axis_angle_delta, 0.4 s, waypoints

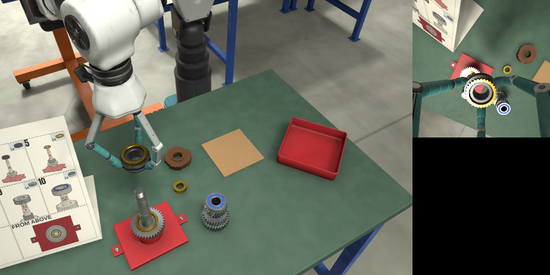R 681 -439 234, -1 1 -100, 1 100 1, 49, tips 0 -32 199, 27 16 199, -26 15 199. Base. Camera 1122 -508 765, -59 30 -75, 46 89 -1

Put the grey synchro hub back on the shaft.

position: 4.3 -1.6 -1.9; rotation: -0.81 -0.59 -0.04 0.8; gripper: 3.5; thumb: 0.0 1.6 -0.4; index: -2.1 -1.2 -0.7; middle: 2.0 -1.1 -0.6
base: 0.0 0.0 0.0
